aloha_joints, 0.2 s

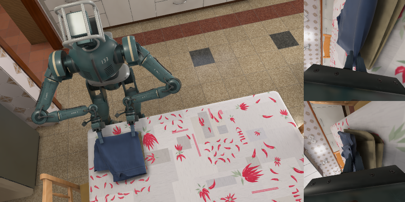R joints 64 33 -111 124 -7 -87 17, 433 -85 69, 85 7 -52, -52 -1 -85, 8. L joints 63 40 -111 127 -10 -84 16, 429 117 67, 85 -6 -53, -53 0 -85, 9. Torso joints 394. Base. Camera 1037 280 1404, -52 -1 -85, 17 98 -11
[1.100, 0.703, -1.936, 2.210, -0.167, -1.458, 0.286, 0.09, 1.123, 0.580, -1.945, 2.159, -0.126, -1.518, 0.300, 0.07, 0.394, 0.000, 0.000, 0.000]

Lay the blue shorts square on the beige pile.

[1.080, 0.700, -1.946, 2.215, -0.199, -1.472, 0.297, 0.05, 1.104, 0.574, -1.953, 2.163, -0.151, -1.540, 0.312, 0.04, 0.394, 0.000, 0.000, 0.000]
